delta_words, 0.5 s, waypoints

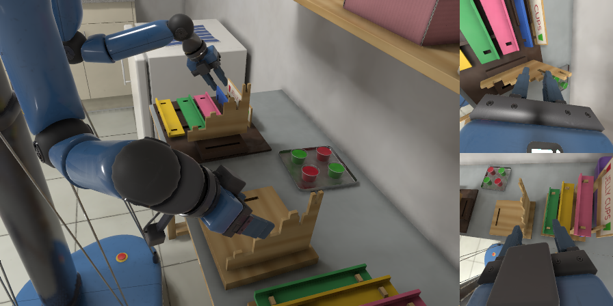R 51 418 402, 59 70 40, 56 0 -83, 64. L -10 520 1078, 51 84 18, 86 -50 -10, 30. Base. Camera 738, 3 60 80, 100 -5 0

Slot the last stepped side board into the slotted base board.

L right 13 up 5 near 18 tipaway 21 cw 34 tipleft 7 B500500500
